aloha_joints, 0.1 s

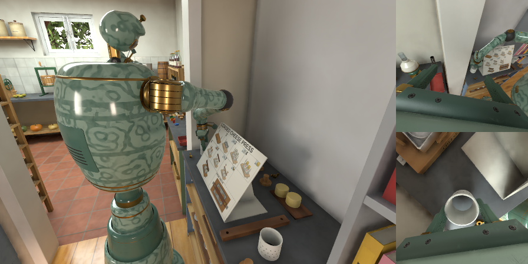R joints 85 15 -114 76 104 -82 -20, 499 -118 73, 4 -16 -99, -95 -33 1, 66. L joints 55 70 -18 103 -84 87 -65, 464 301 501, 40 -80 -45, -91 -40 -10, 110. Torso joints 397. Base. Camera -392 -657 593, 77 51 -38, 55 -83 -1
[0.968, 1.230, -0.319, 1.802, -1.460, 1.518, -1.138, 1.00, 1.480, 0.270, -1.988, 1.323, 1.811, -1.431, -0.344, 0.60, 0.397, 0.000, 0.000, 0.000]

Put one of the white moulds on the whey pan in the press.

[0.971, 1.229, -0.319, 1.801, -1.461, 1.519, -1.138, 1.00, 1.549, 0.298, -1.993, 1.351, 1.868, -1.460, -0.400, 0.58, 0.397, 0.000, 0.000, 0.000]
